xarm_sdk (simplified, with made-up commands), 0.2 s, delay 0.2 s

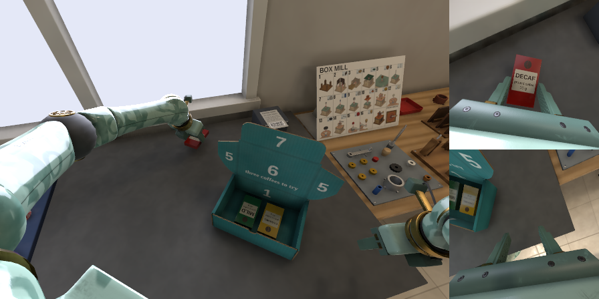R 432 -193 151, 24 12 -96, 50 -87 1, 57. L 641 393 64, 45 0 -90, -2 -100 -1, 54. Base. Head 25 46. Camera 127 34 630, 63 29 -72, 42 -91 0
right.set_servo_cartesian([431.6, -192.6, 150.9, 179.4, -15.5, 29.9])
right.set_gripper_position(443)
left.set_servo_cartesian([641.1, 393.5, 64.4, -179.2, -26.4, -1.4])
left.set_gripper_position(417)
base.move(0.0, 0.0, 0.0)
head.move(24.6, 45.9)

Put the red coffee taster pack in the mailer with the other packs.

right.set_servo_cartesian([431.6, -192.6, 150.7, 179.4, -15.5, 29.9])
left.set_servo_cartesian([640.6, 393.5, 74.8, -179.3, -26.3, -1.4])
left.set_gripper_position(403)
base.move(0.1, 0.0, 0.0)
